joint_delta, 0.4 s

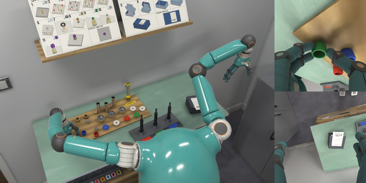R joints 134 23 78 88 61 115 -5, 341 -490 405, 0 0 -100, 0 100 0, 126, tips 0 -75 146, 12 74 147, -12 74 147. L joints 71 86 -70 70 -58 84 -28, 446 469 34, -17 -37 -91, 92 -40 -1, 22, tips 0 19 145, 12 -19 147, -12 -20 146. Torso joints 450. Base. Camera -671 374 1376, 72 -19 -67, -26 -96 -1

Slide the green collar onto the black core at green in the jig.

L535530519592499510587485t500490497i500507497m500507498
